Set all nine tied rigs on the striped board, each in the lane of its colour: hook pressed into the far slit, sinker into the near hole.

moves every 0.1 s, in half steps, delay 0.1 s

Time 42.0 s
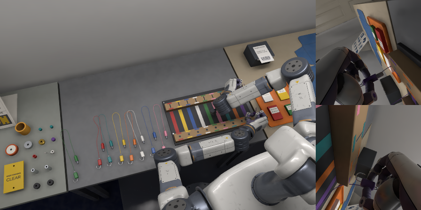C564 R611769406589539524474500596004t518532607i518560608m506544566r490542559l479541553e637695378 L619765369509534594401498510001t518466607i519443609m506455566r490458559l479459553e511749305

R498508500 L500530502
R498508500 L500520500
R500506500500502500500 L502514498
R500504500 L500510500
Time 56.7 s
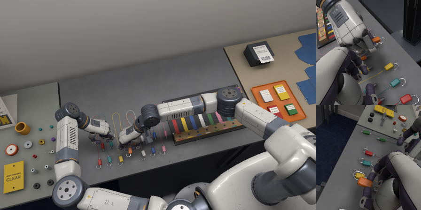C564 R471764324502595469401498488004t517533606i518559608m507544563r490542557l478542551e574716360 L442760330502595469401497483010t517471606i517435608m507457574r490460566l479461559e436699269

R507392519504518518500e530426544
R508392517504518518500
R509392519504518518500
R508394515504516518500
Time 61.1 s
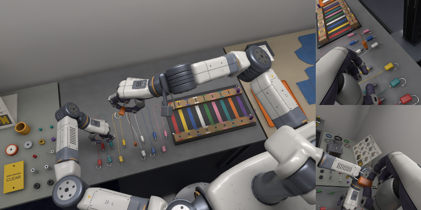C564 R474670328462591485408465519004t517533606i518559608m507544563r490542557l478542551e581668369 L442760330502595469401497483010t517471606i517435608m507457574r490460566l479461559e436699269

Rt500503499i501493496r499501499
hold
hold
hold
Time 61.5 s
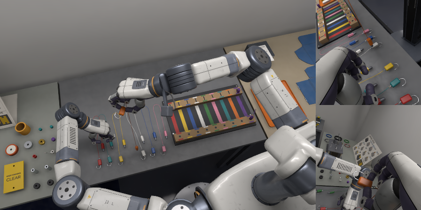C564 R474670328462591485408465519004t517533606i518559608m507544563r490543556l478542551e581668369 L442760330502595469401497483010t517471606i517435608m507457574r490460566l479461559e436699269

hold
hold
hold
hold
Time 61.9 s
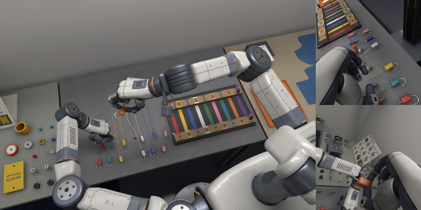C564 R474670328462591485408465519004t517533606i518559608m507544563r489543556l478542551e581668369 L442760330502595469401497483010t517471606i517435608m507457574r490460566l479461559e436699269

hold
hold
hold
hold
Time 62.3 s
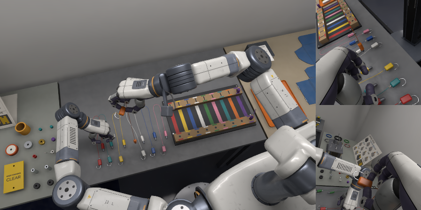C564 R474670328462591485408465519004t517533606i518559608m507544563r489543556l478542551e581668369 L442760330502595469401497483010t517471606i517435608m507457574r490460566l479461559e436699269

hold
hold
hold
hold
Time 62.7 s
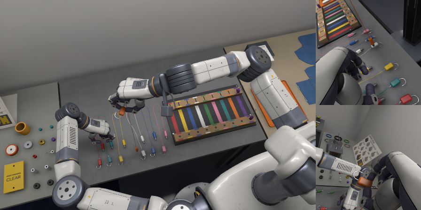C564 R474670328462591485408465519004t517533606i518559608m507544563r489543556l478542551e581668369 L442760330502595469401497483010t517471606i517435608m507457574r490460566l479461559e436699269

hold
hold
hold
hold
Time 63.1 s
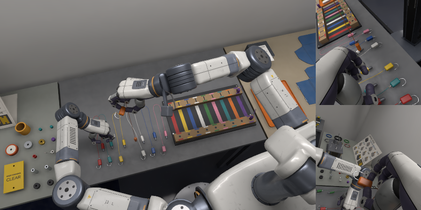C564 R474670328462591485408465519004t517533606i518559608m507544563r489543556l478542551e581668369 L442760330502595469401497483010t517471606i517435608m507457574r490460566l479461559e436699269

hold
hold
R498500500502500500500
R498500502502500498500
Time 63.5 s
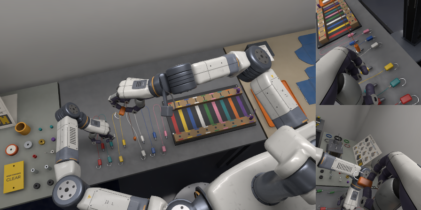C564 R474670328462591485408465519004t517533606i518559608m507544563r489543556l478542551e581668369 L442760330502595469401497483010t517471606i517435608m507457574r490460566l479461559e436699269

R499500504503502494500
R497498506503502492500e497478492
R495498509505504489500
R495498511505504489500e498466488
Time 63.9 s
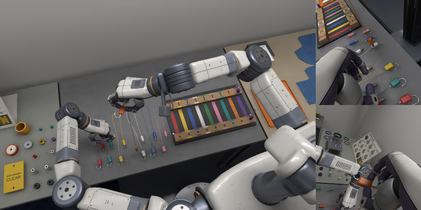C564 R474670328465593487407468519004t517533606i518559608m507544563r489543556l478542551e581666368 L442760330502595469401497483010t517471606i517435608m507457574r490460566l479461559e436699269

R495500511504504487500e498462486
R495500511504504487500e498462486
R495500511504504487500e494466485
R495498511505504489500e494470485
